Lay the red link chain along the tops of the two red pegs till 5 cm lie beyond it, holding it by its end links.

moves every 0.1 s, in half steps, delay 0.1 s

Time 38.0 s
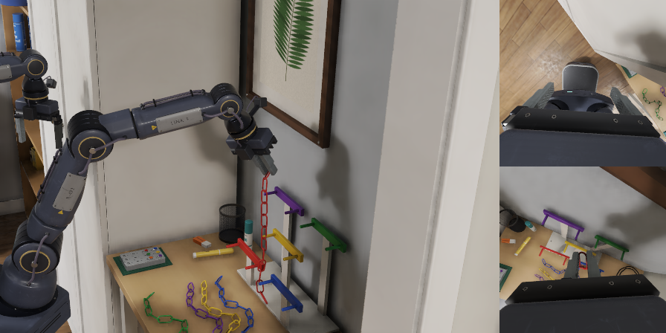C523 R520665643547585523577473441014e417631610 L359677708500600500595500468110e289625672

hold
hold
R487504516496496499500
R476510539492492501500
R464518561487488504500
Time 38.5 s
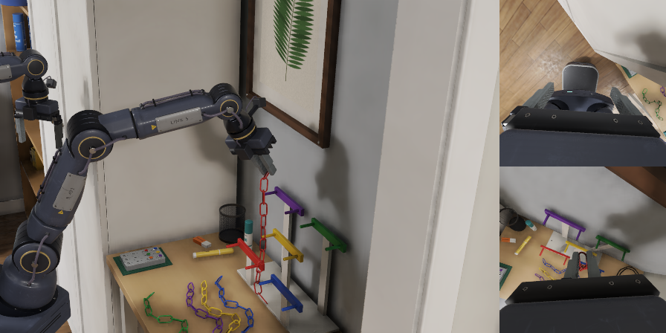C523 R518666647547586522578472444014e416631611 L359677708500600500595500468110e289625672

R458522572485486506500
R455530580483486505500
R453538582483484505500
R453544582485484504500
R456548578485486504500e524512518
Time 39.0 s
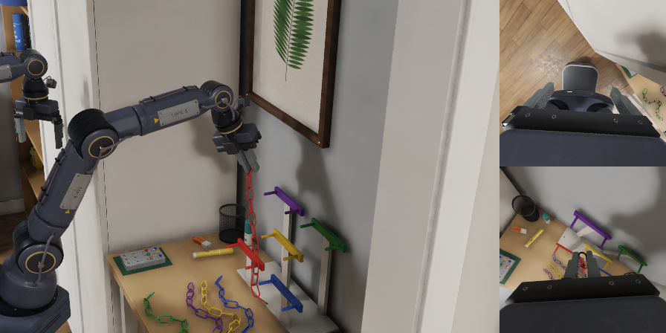C523 R507675667540590515586469460014e419631615 L359677708500600500595500468110e289625672

R456554578485486506500
R458562572487486506500
R459568571487484506500
R459576567487486506500
R462582561487486506500
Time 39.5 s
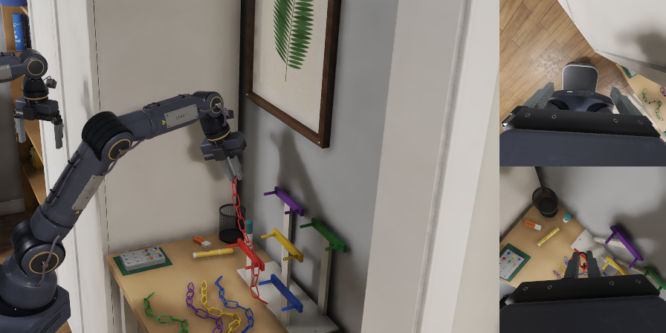C523 R497691685534594508592469474014e425635620 L359677708500600500595500468110e289625672

R465584555487484506500
R470588548487484506500
R473596542487484508500
R476598535487484508500
R477598529485484508500
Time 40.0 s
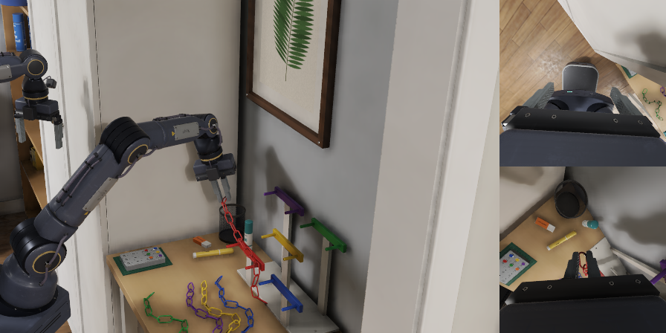C523 R490715699527596501596473491014e432642632 L359677708500600500595500468110e289625672

R483598516484482510500
R490594502484482510500e534546530
R498590486487482506500
R506580473489482504500
R512570461491484503500
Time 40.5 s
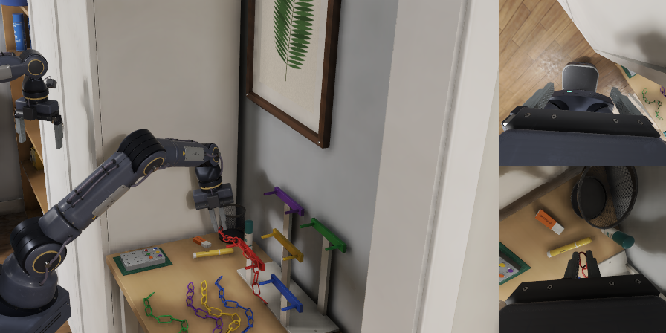C523 R487741700521597491597480511014e441653641 L359677708500600500595500468110e289625672

R515558458492486499500
R512546463494488499500
R508532473496492499500
R504516486498496500500
R499504494500498500500
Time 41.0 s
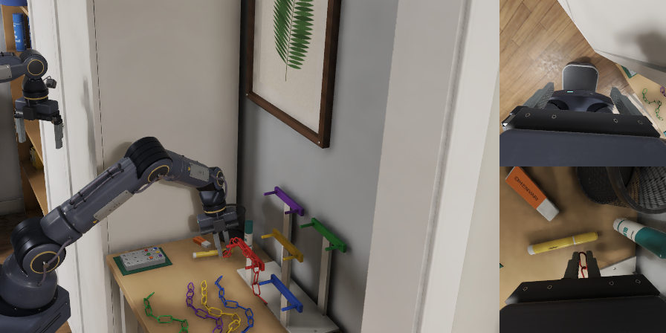C523 R491754692521597488596482522014e445657640 L359677708500600500595500468110e289625672

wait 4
R498498500
R498498500500500500518
hold
hold
hold
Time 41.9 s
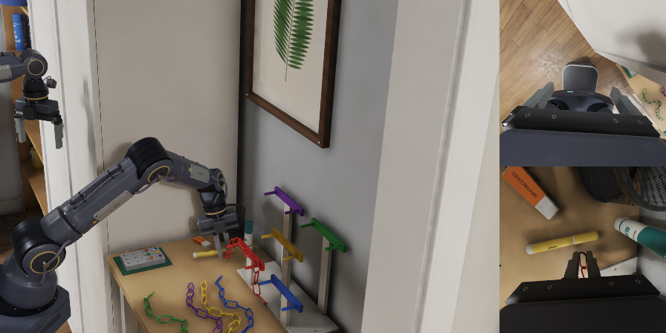C523 R491754692521597488596482522014e445658640 L359677708500600500595500468110e289625672

hold
hold
R496488499
R494474501
R486456502
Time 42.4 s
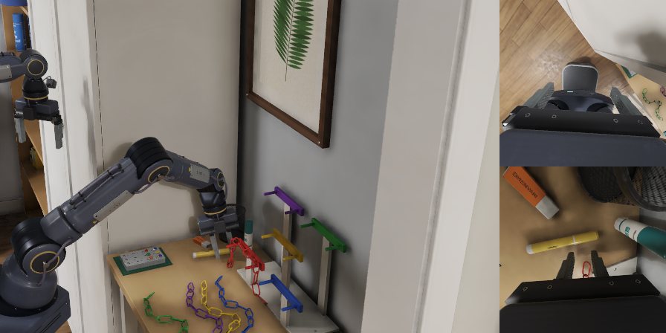C523 R491753692521597488596482522032e444656639 L359677708500600500595500468110e289625672

R478440497
R469428491
R464424484
R462428482
R466438483
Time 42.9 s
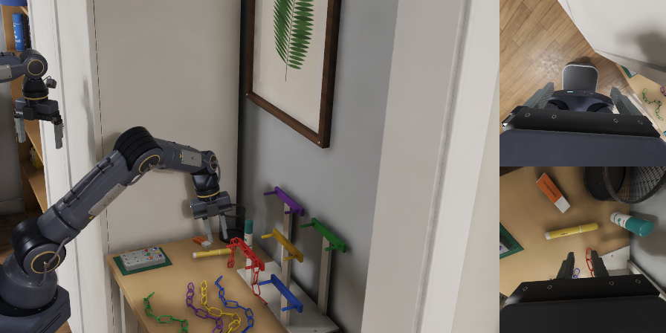C523 R485739690521597488596482522032e438648635 L359677708500600500595500468110e289625672

R478460488
R489480494
R496494497
R498498500
hold
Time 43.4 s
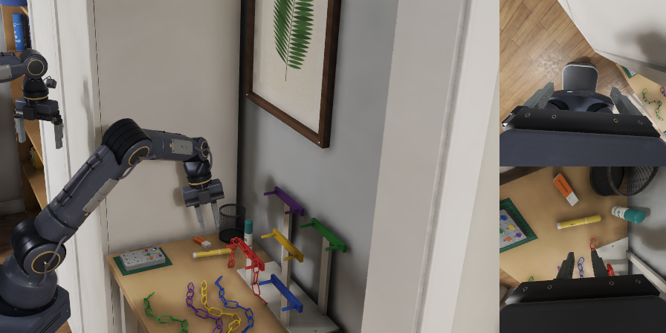C523 R480730688521597488596482523032e434643631 L359677708500600500595500468110e289625672

hold
hold
hold
hold
hold
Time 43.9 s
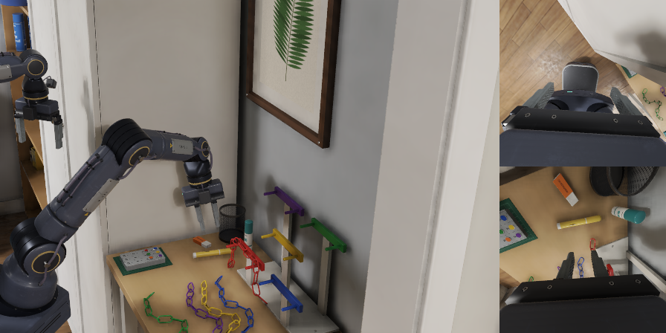C523 R480730688521597488596482522032e434643631 L359677708500600500595500468110e289625672

hold
hold
hold
hold
hold
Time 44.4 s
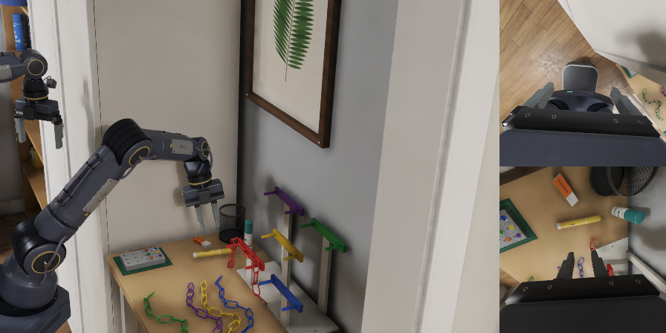C523 R480730688521597488596482522032e434643631 L359677708500600500595500468110e289625672

done
